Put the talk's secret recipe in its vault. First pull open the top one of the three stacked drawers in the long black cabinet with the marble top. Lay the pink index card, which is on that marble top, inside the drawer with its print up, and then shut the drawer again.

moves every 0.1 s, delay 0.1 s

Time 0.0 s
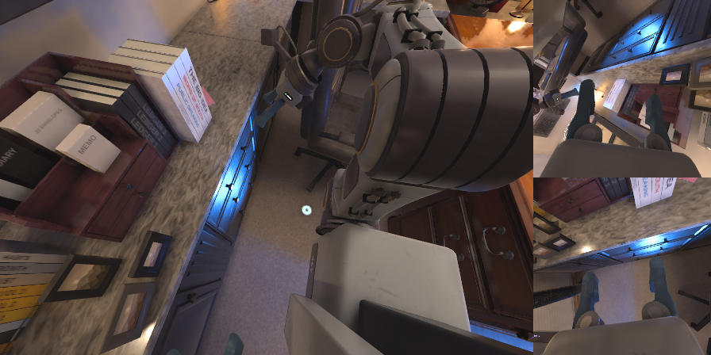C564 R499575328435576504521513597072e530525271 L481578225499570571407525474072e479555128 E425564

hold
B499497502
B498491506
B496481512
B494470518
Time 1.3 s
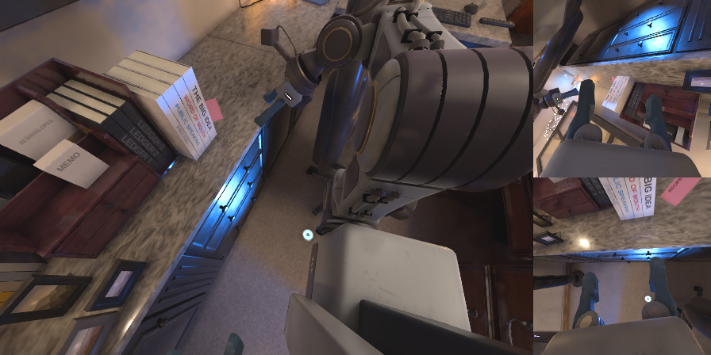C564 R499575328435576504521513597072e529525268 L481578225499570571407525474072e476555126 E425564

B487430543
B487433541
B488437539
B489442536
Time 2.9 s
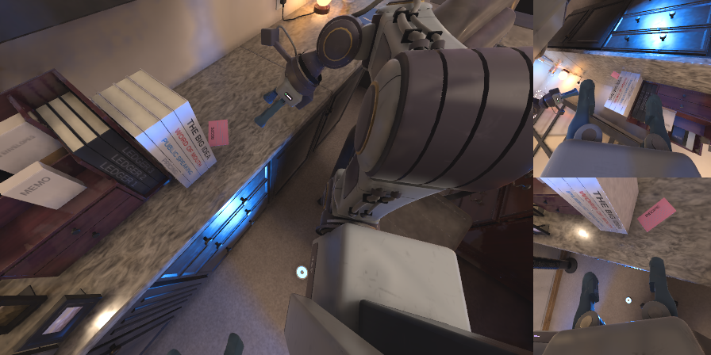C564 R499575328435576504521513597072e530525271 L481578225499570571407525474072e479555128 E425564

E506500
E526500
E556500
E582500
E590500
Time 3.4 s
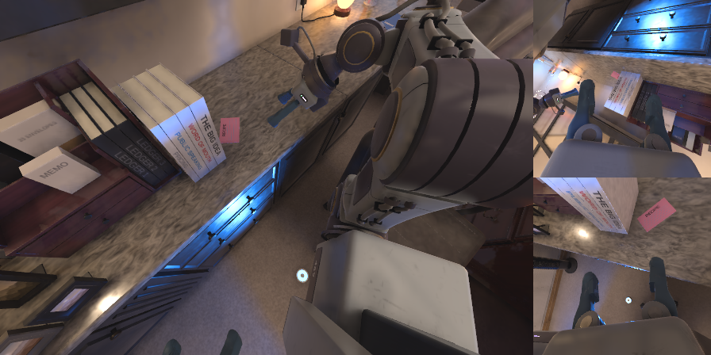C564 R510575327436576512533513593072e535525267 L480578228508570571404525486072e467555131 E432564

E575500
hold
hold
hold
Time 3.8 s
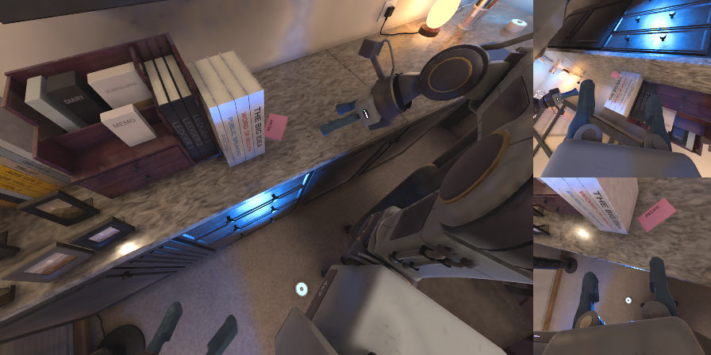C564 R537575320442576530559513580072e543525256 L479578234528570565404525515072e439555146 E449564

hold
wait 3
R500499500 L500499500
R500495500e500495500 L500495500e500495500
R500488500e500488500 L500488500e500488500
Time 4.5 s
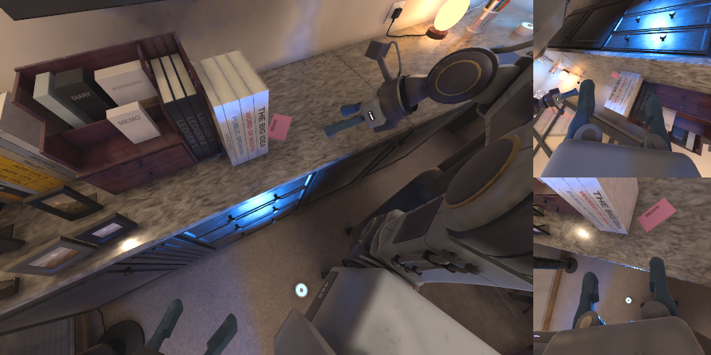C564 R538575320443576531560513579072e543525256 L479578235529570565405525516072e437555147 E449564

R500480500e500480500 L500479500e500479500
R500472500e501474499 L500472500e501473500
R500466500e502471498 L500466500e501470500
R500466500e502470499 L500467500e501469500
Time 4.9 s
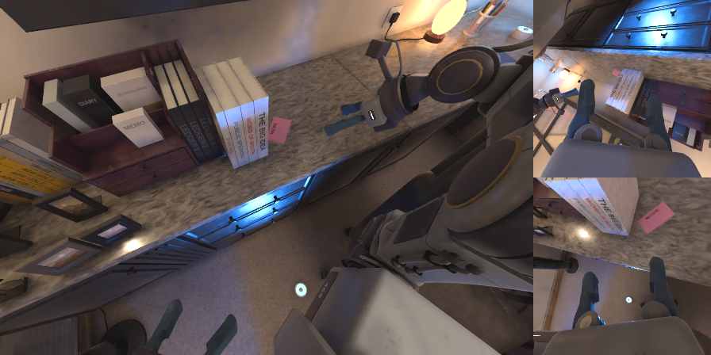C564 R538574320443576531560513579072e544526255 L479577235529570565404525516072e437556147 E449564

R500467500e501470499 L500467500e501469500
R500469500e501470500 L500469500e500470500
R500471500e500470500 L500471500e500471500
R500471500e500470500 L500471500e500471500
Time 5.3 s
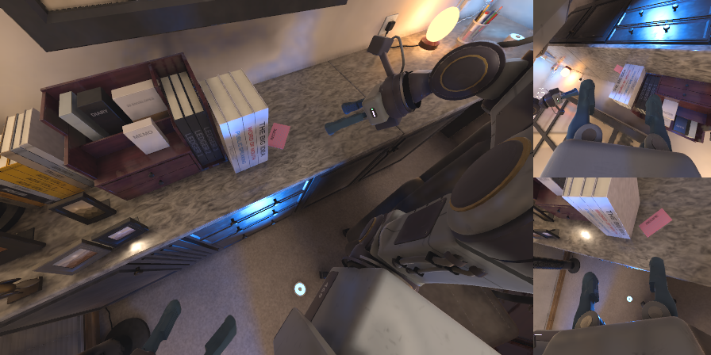C564 R538573320443576531560513579072e544526255 L479576235529570565404525516072e438556147 E449564

R500471500e500470500 L500471500e500471500
R500471500e500470500 L500471500e500471500
R500470500e500470500 L500470500e500470500
R500470500e500470500 L500470500e500470500
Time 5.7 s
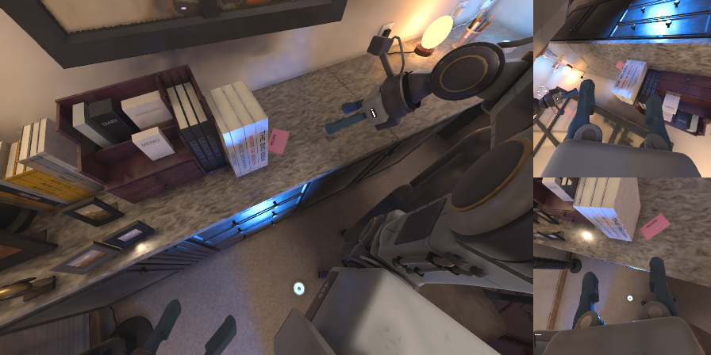C564 R538573320443576531560513579072e544526255 L479576235529570565404525516072e438556147 E449564

R500470500e500470500 L500470500e500470500
R500470500e500470500 L500470500e500470500
R500472500e499470501 L500472500e499471500
R500476500e497470502 L500476500e499472500
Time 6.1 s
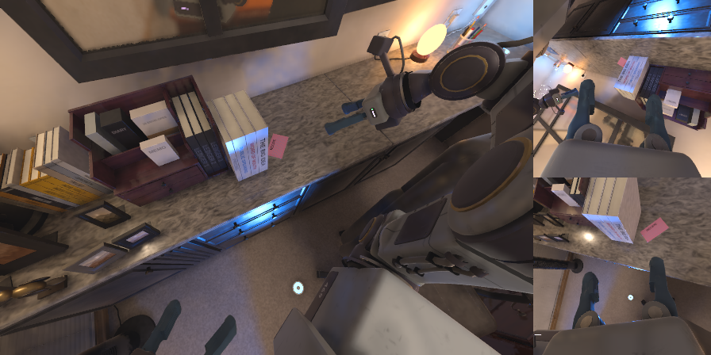C564 R538573320443576531560513579072e544526255 L479576235529570565404525516072e438556147 E449564

R500484500e497478502 L500484500e499479500
R500491500 L500491500
hold
hold
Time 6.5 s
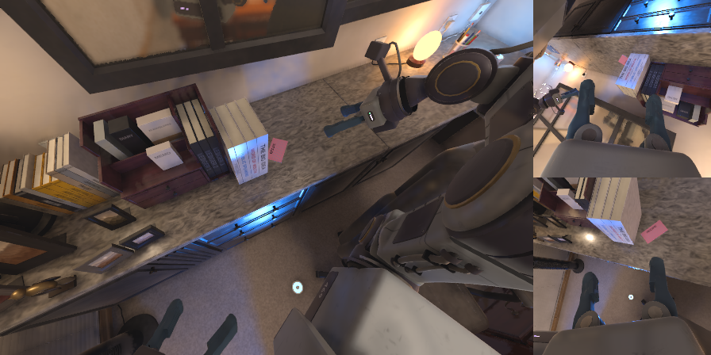C564 R538575320443576531560513579072e543525256 L479578235529570565404525516072e437556147 E449564

hold
hold
R501509507500500501500 L496507504502505503500
R502520514501500502494e507498515 L491515508504510507500
R504536526501499503500 L483528515507519513500
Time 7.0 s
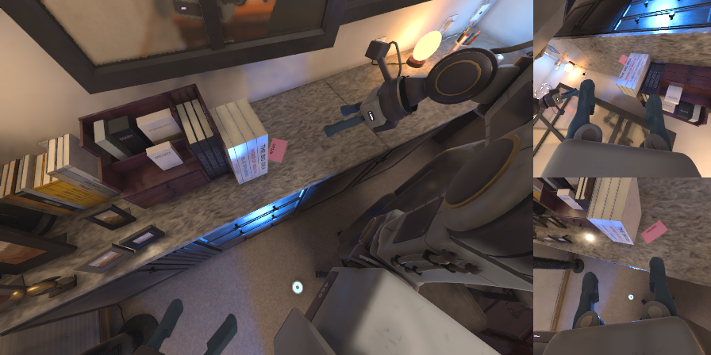C564 R539575320443576531560513579072e543525256 L479578235529570565404524517072e437555147 E449564

R506548534502499504491 L477537521510525518496
R508557540502499505500 L473545524511529522500
R508561544502499506496 L472549525512531524495
R509563544502499506500 L471552524512532525500
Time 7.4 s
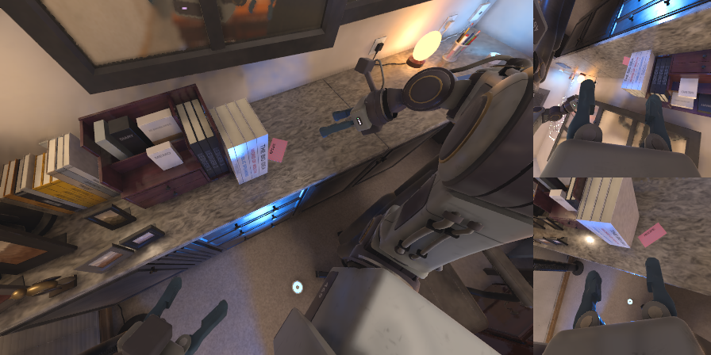C564 R540588329439573531558515580062e547525268 L474588240533570564408508539070e434559150 E449564

R509564544503500505496 L471556522511531525500
R510565541503501505500e526534567 L471559520511530526500
R511566537504503504494 L472563518510529526497
R513568532504505503500 L473566516509528527500e488521524
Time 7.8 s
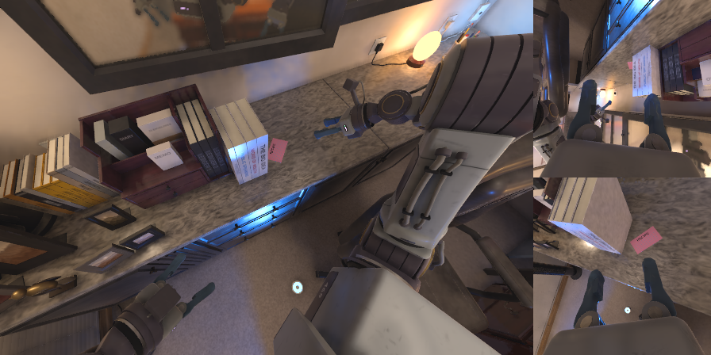C564 R542607342434569531556517581055e556532290 L465604247536571560428480566067e429564156 E449564

R514570528504507502493 L473569515509527527500
R515572522505509500500 L474571513508526528500
R516574518505510499494 L476573513507526529500
R517575514505512498500 L479574512506526530500
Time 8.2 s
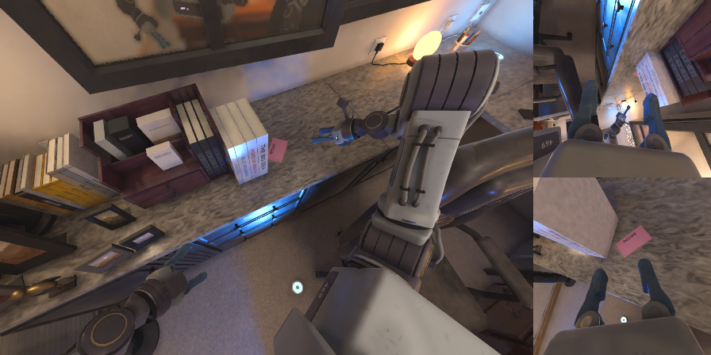C564 R546627352434566537560516579044e564545306 L457624252533575557459457580064e426570164 E449564

R517576510505513497487 L481575511505526530496
R510574503504516495500 L483575511505526531500
R500569495503518492479 L486576510504526531495e498528537
R484556484500517490500 L488576510503525532500e501532540
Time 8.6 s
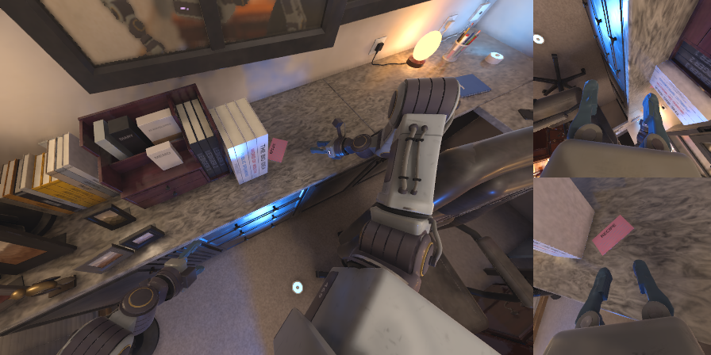C564 R550650355441565548569511571027e572560315 L451646256525580554497445583061e424577174 E449564

R470539474498514489487 L492576511503525533500e503535540
R457516464497508489500 L498574513503525534500
R450498459496502490491 L504570515504524534497
R452488462496498492500 L512566517504524535500
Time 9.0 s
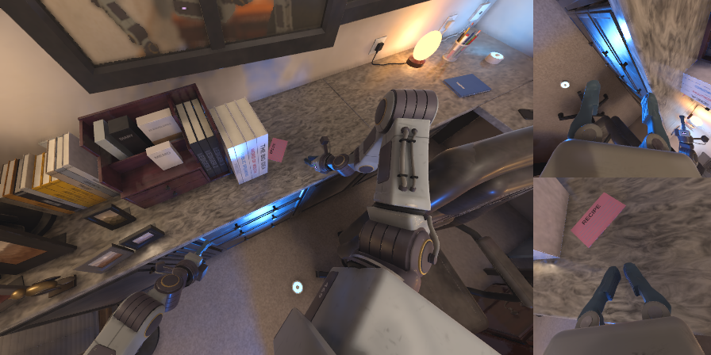C564 R543665350456570556580504559004e569567318 L448670260512585552537448577059e425587186 E449564

R460487469 L520562520506523535500
R474490480498498497500 L529558523507522536500
L537554526509522536497
R495497495499499499500 L544550529510521536500
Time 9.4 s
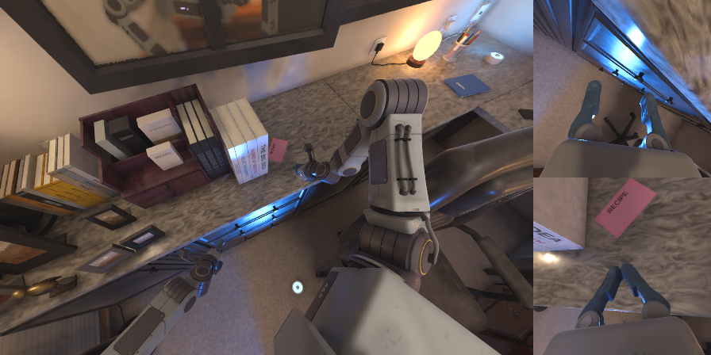C564 R530661339460575553580500560000e558560316 L453690265495583555571464561056e431599201 E449564

L548546530511521535500
L545537527510518531500
R500500500 L537528522508514525500
L525516515506509516500
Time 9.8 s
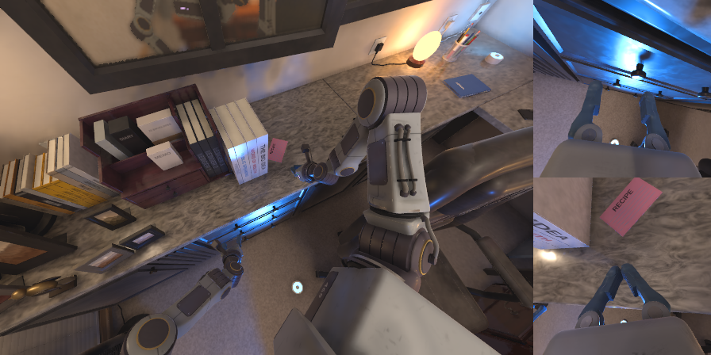C564 R529661338460575552579500561000e557558315 L465705274480573566591489540053e447614215 E449564

hold
hold
L502501501
hold
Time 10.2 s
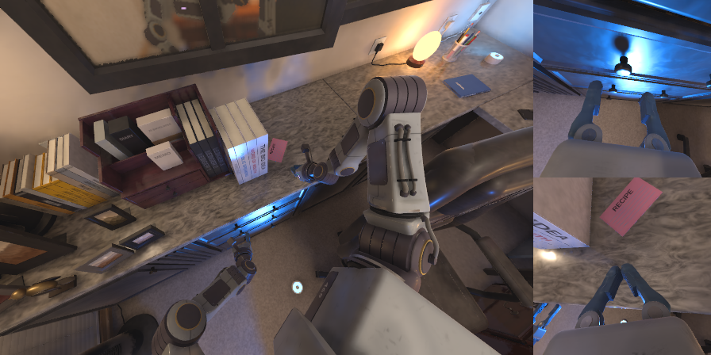C564 R529661338460575552579500561000e557558315 L471709277476566571595500532053e456620219 E449564

hold
L499502504
L497505510
L495509519
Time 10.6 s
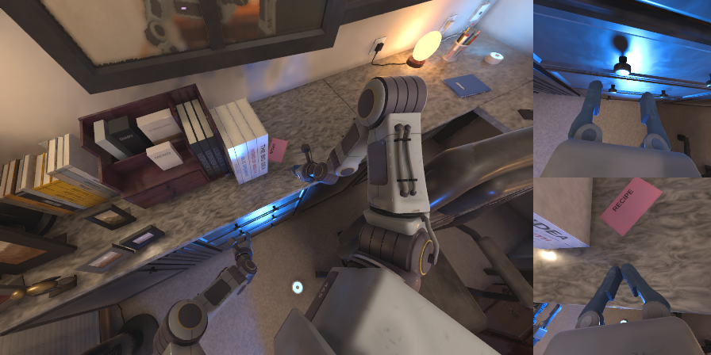C564 R529661338460575552579500561000e557558315 L472709278476566571595500532053e456620219 E449564

L493513526
L492514528
L492514525
L493511519
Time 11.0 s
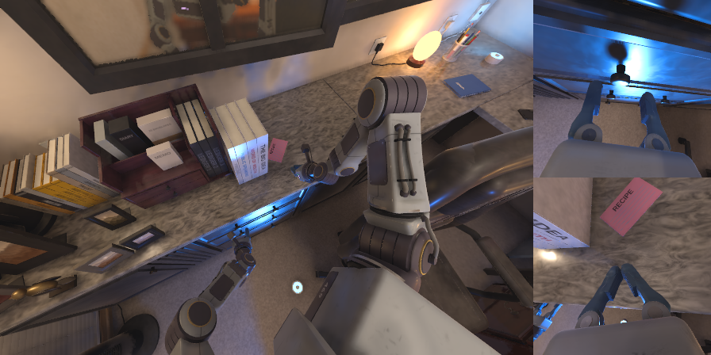C564 R529661338460575552579500561000e557558315 L470713284476566571595500532053e461624219 E449564

L494508512
L497504507
hold
hold
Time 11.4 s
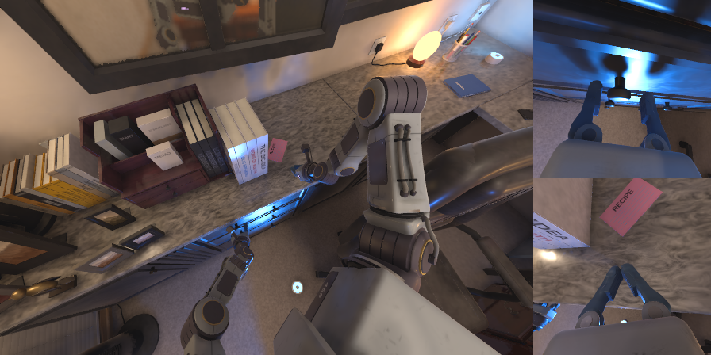C564 R529661338460575552579500561000e557558315 L468716289476566571595500532053e467628219 E449564

L500500500500500500460
L500500500500500500460
L500500500500500500460
L500500500500500500460
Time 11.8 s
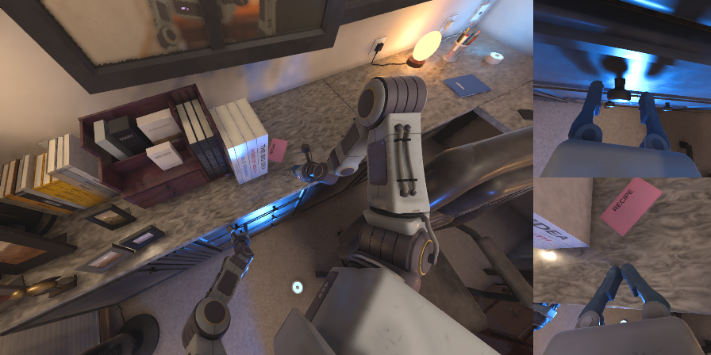C564 R529661338460575552579500561000e557558315 L468716290476566571595500532048e467628219 E449564

L500500500500500500461
hold
hold
hold
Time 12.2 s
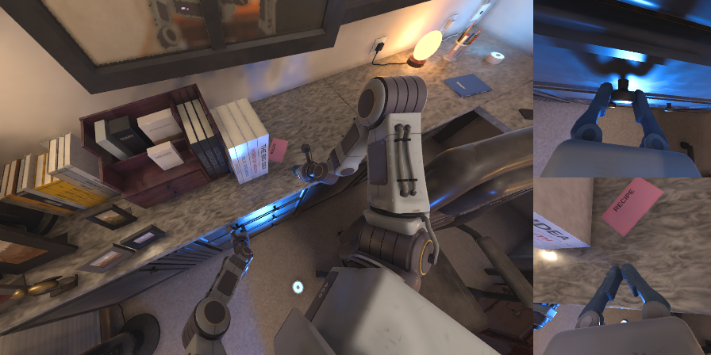C564 R529661338460575552579500561000e557558315 L467716289476566571595500532027e467628219 E449564

hold
hold
R498501509501500501500 L505500496
R495502520502499501500 L507500489
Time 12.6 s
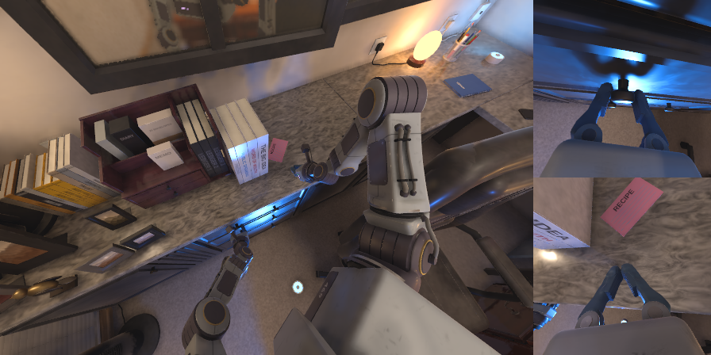C564 R529661338460575552579500561000e557558315 L467716289476566571595500532026e467628219 E449564

R490504536503499503500 L513501475499500499500
R487505549505498504500 L519500461497500499500e477491495
R484506558506498505500 L524501450495500498500
R482506563507497505500e494523509 L527501443494500498500
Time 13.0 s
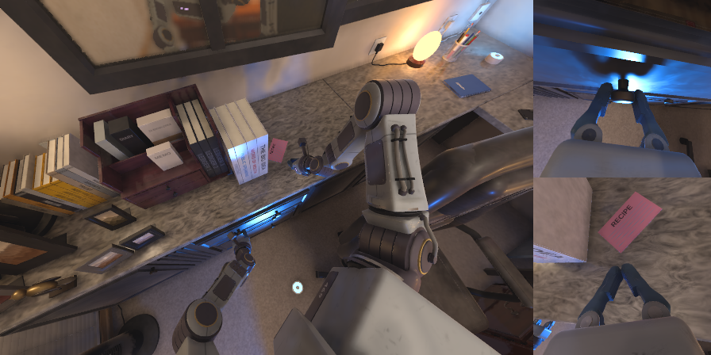C564 R526662349457572554578500562000e557561316 L471716281476567570595500532026e463626218 E449564

R481506564507497505500 L529501441493500498500
R481505563506498505500 L529501439493500498500
R484504553506498505500 L530502438493500498500
R488503542 L530502437493500498500
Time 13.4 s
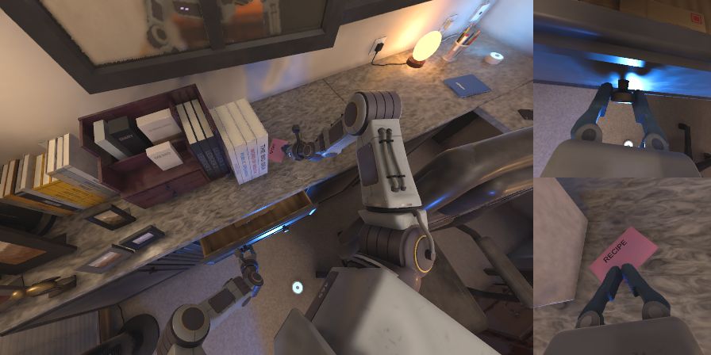C564 R520664369452566557576500565000e555569319 L479716263478572566595500532026e457624216 E449564

R493502526 L530502437493500498500
R496501513502500501500 L531502436493500498500
L531502436492500498500
L530502437493500498500
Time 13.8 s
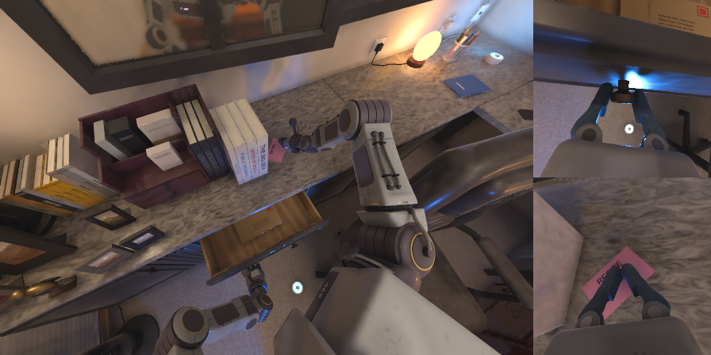C564 R518664377449563559576500565000e555575321 L488716245479576561595500532026e456625214 E449564

L526502446493500498500
L521502457
L513502472496500499500
hold
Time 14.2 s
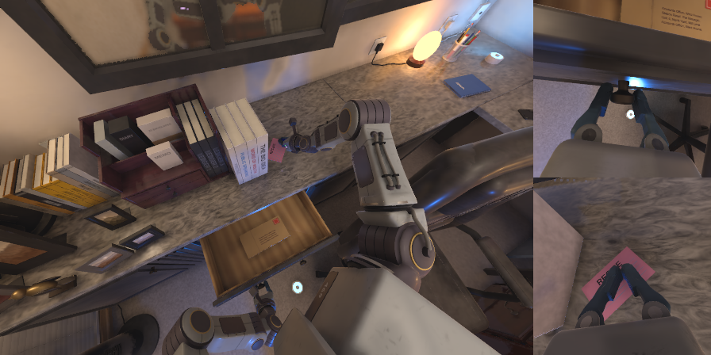C564 R517664377449563559576500565000e554575321 L495716230481580557595500532026e458628213 E449564

hold
hold
hold
hold
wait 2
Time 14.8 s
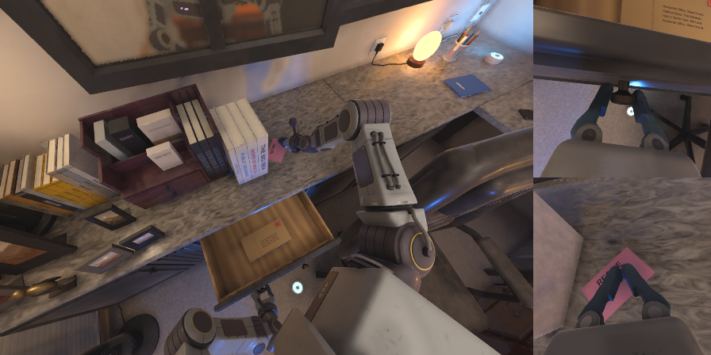C564 R517664377450563559576500565000e554575321 L497716227481581556595500532026e459629213 E449564

R501501498
hold
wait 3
R496505502 L501501497500500500522
R492510505
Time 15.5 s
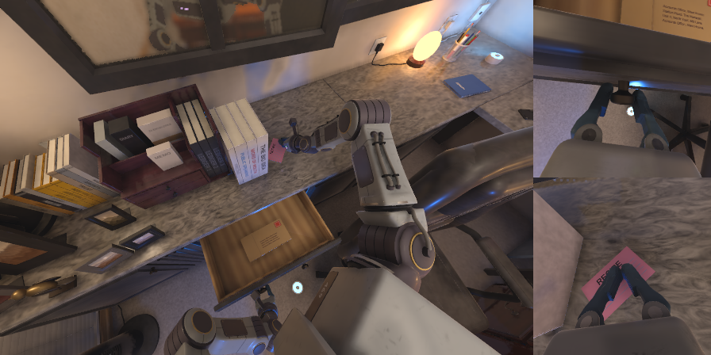C564 R518665377450563559576500565000e555575321 L497716227481581556595500532026e459629213 E449564

R484519509
R480526512
R481527511
R486524509
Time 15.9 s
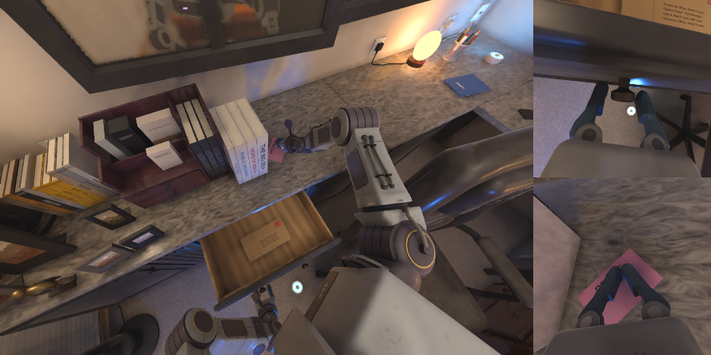C564 R513670380449563559576500565000e552580322 L497716227481581556595500532043e459629213 E449564

R493519504
R497513502
R499508501
hold
